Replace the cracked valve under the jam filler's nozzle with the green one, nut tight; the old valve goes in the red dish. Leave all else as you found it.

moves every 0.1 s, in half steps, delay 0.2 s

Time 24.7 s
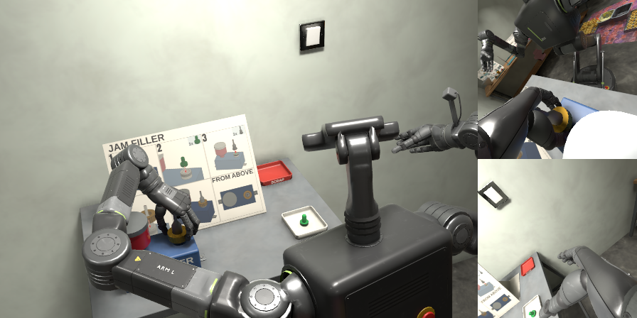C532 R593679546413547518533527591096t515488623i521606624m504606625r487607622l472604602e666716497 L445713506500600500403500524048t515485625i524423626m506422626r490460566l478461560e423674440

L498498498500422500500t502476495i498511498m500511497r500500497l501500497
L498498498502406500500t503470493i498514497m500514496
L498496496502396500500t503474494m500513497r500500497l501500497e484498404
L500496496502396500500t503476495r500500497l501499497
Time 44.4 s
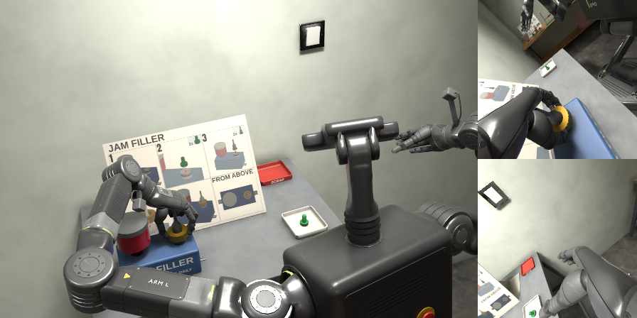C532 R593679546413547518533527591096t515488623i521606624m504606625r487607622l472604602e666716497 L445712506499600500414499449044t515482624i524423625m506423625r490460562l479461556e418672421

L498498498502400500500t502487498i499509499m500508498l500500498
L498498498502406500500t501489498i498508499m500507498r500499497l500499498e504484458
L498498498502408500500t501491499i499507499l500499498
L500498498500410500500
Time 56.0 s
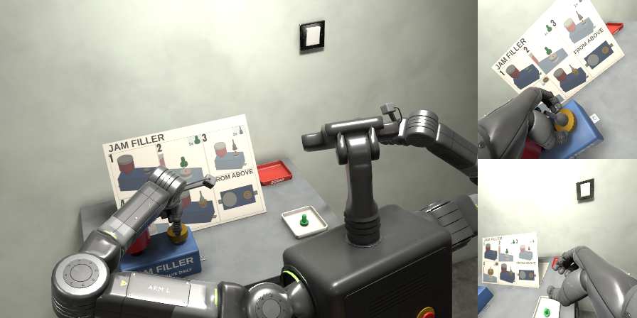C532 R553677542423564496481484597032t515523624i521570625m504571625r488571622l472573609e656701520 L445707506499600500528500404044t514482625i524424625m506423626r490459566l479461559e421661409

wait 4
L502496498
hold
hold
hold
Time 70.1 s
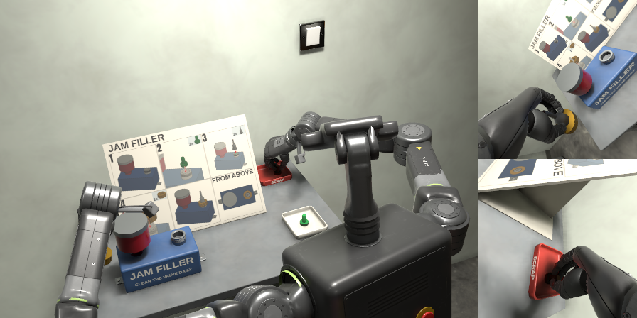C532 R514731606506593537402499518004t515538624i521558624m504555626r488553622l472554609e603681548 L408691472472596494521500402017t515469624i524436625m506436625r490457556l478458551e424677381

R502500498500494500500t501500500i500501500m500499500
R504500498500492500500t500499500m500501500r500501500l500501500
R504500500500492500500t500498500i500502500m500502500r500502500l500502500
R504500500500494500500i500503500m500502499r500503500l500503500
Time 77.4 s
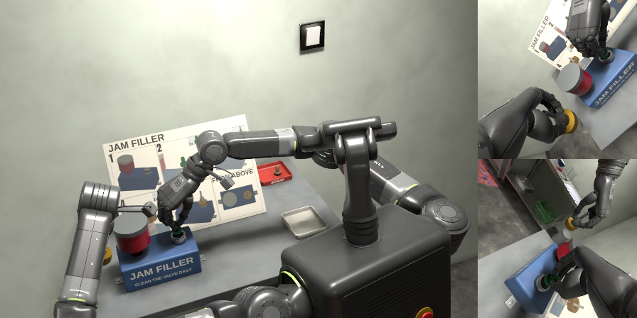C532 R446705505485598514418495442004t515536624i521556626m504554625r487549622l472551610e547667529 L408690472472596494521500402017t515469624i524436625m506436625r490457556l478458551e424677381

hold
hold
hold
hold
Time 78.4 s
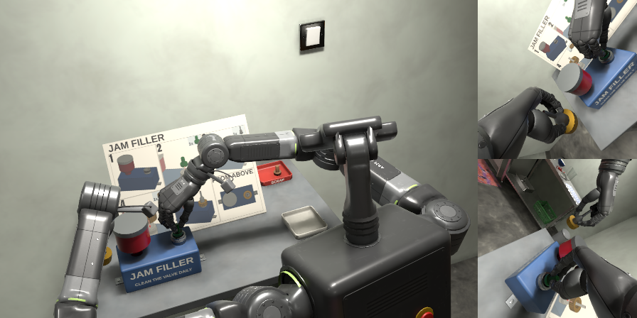C532 R446707506484598514418495442004t515536625i521555626m504555626r487549622l472551610e548669530 L408691472472596494521500402017t515469624i524436625m506436625r490457556l478458551e424677381

R504508498
R504508500
R504508500
R502508500
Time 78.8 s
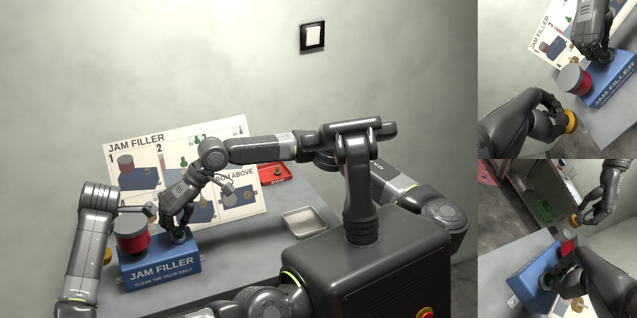C532 R446709506484598514418495442004t515536625i521555626m504555626r487549622l472551610e548670530 L408691472472596494521500402017t515469624i524436625m506436625r490457556l478458551e424677381

R502508498
R502506498
R502498498t502509497
R504498500t502511497i499493497
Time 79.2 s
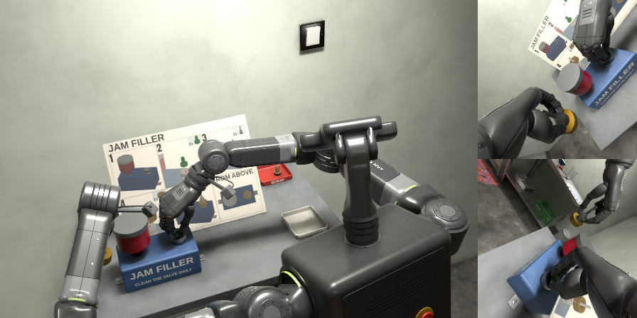C532 R446711506484598514418495442004t515536625i521555626m504555626r487549622l472551610e548671530 L408690472472596494521500402017t515469624i524436625m506436625r490457556l478458551e424677381

hold
hold
Rt502510497
hold
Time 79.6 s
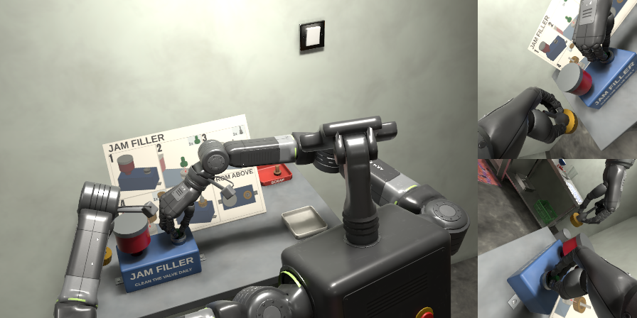C532 R446711506484598514418495442004t515536624i521556626m504555626r487549622l472551610e548671530 L408691472472596494521500402017t515469624i524436625m506436625r490457556l478458551e424677381

Rt502509497
R504498498500502500500t501504499i500496499m500498499
R504498498500506500500t500499500i500501500m500501500
R504498498500508500500r500501500l500501500
R502498498500506500500t500498500i500502500m500502500r500502500l500502500
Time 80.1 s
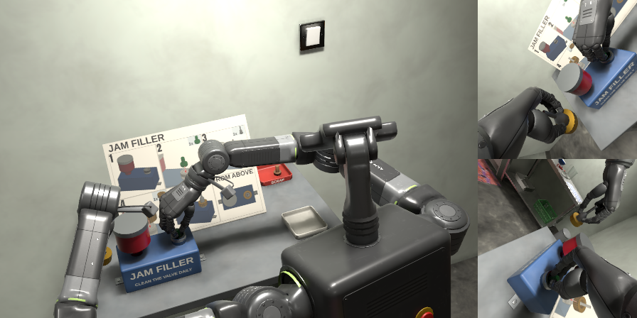C532 R446711506484598514417495444005t515536624i521556626m504556626r487549622l472551610e548670530 L408691472472596494521500402017t515469624i524436625m506436625r490457556l478458551e424677381

R502498498500506500500t501497500i500503500m500502500r500503500l500503500
R502498498500508500500t501495500i500504500m500503500r500504500l500504500
R504484498t501489500i500512499m500509499r500509500l500512500 L520488500500498498500
R504464498500504500500t501484500i500516499m500513499r500520500l500517500 L548478501503496494500
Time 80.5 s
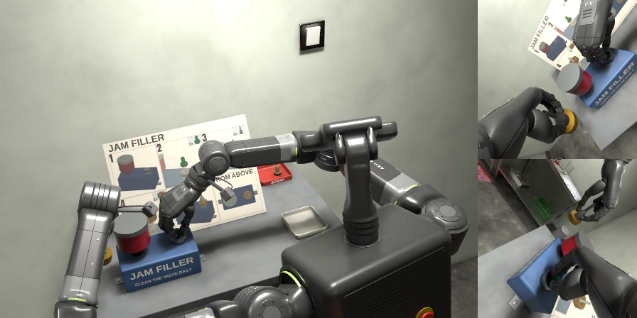C532 R446711506485598515415495448007t514535624i521557625m504558626r487551622l472554610e548669530 L408691472472596494521500402017t515469624i524436625m506436625r490457556l478458551e424677381

R518442504502506500500t500490500i500512500m500510500l500511500 L576468506503492490500
R543432510504510500500t500497500i500504500l501508499 L589464511503490488500
R572442520506514501500t500502500i500499501m500501500r500503500e560446522 L596466524503490486500
R596464528506516501500l500503500e583452533 L595476538505490486500
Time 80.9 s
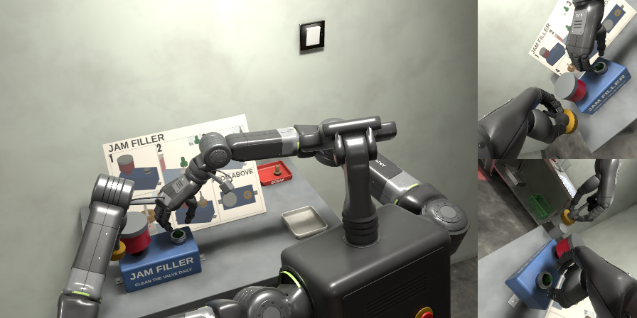C532 R448703506486598516413496451035t515521624i521572625m504570625r487570622l472569610e549666530 L418687472477597494525500403017t515469624i524436625m506436625r490457556l478458551e423675382

R609480531504516498500e597460534 L581492557505490486500
R611486532504516498500 L561506575503490486500
R609484531506516499500 L544516585504490484500
R611486532504516498500 L535522588506490484500
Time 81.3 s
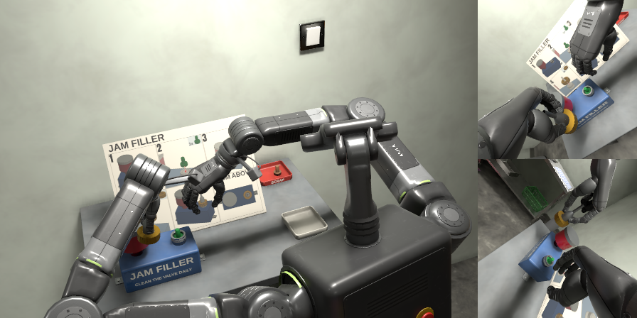C532 R470695513488597522407497463032t515523624i521571626m504571625r487571622l472573609e572654538 L438684484488599496532501405017t515469624i524436625m506436625r490457556l478458551e422662395

R606486529504514498500e597482510 L528526581505490488500
R596486526504514496500 L523530569505492490500
R582486523504512496500 L517534550505494492500
R569490517504510498500 L509538529503496494500
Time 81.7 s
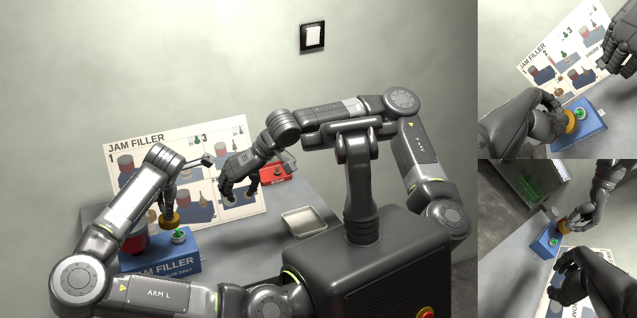C532 R490693519491596526404498472032t515523624i521571626m504571625r487571622l472573609e588652541 L444689500496600498538499408017t515469624i524436625m506436625r490457556l478458551e422657406

R551492513 L503534512
R533494509500504498500 L502524502
R520496504 L502512498
hold
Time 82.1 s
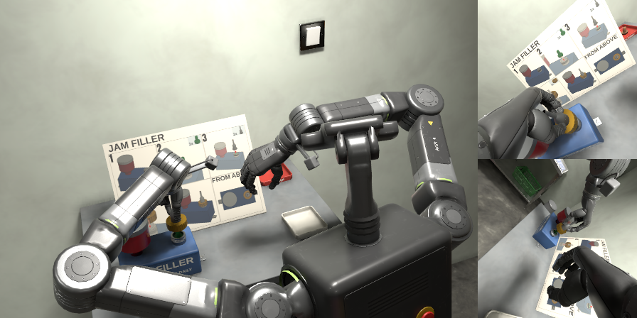C532 R502692523493596529403500477032t515523624i521571626m504571625r487571622l472573609e602651541 L445697506500600499541499409017t515469624i524436625m506436625r490457556l478458551e422658412

hold
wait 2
L502496500
L500500502
L498502504
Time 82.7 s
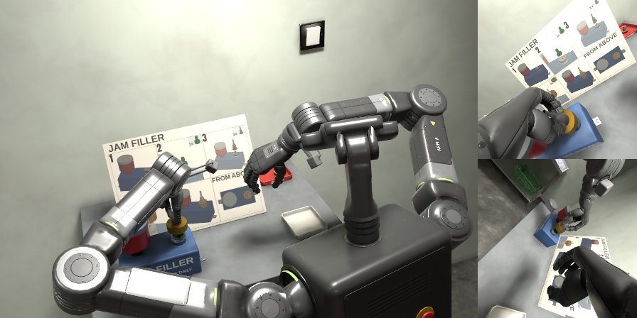C532 R504691523494596529402501478032t515523624i521571626m504571625r487571622l472573609e604651541 L445698506500600499540500409017t515469624i524436625m506436625r490457556l478458551e421659412

L500504502
L502506500
L502508498
L502506498
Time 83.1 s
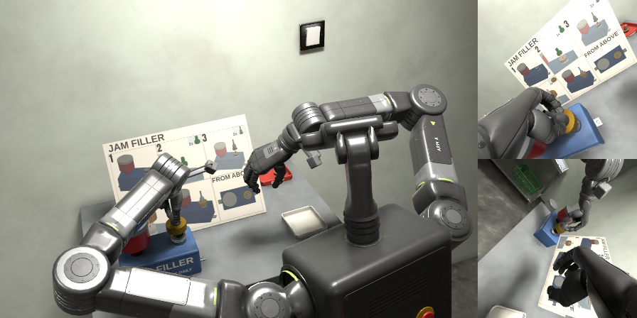C532 R504691523494596529402501478032t515523624i521571626m504571625r487571622l472573609e604651541 L445700506500600499540500409017t515469624i524436625m506436625r490457556l478458551e421659412

L502506498
L502508498
L502508498
L502506498
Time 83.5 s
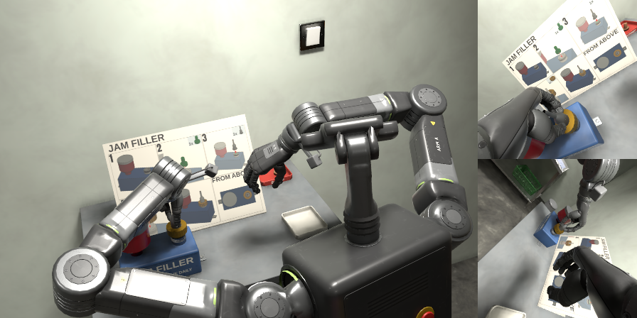C532 R504691523494596529402501478032t515523624i521571626m504571625r487571622l472573609e604651541 L445702506500600500540500409017t515469624i524436625m506436625r490457556l478458551e421660412

L504506500
L504506500
L502506498
L502506498
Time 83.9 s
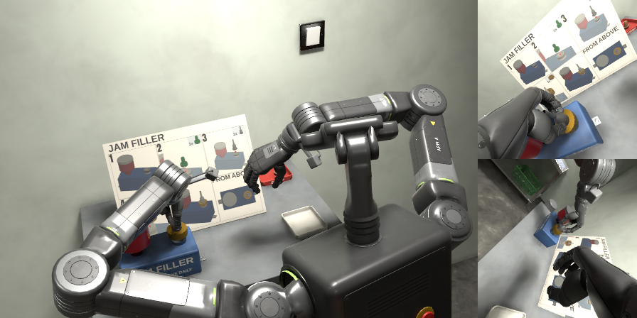C532 R504691523494596529402501478032t515523624i521571626m504571625r487571622l472573609e604651541 L445704506500600499540500409017t515469624i524436625m506436625r490457556l478458551e420661412

L502508498
L502508500
hold
hold
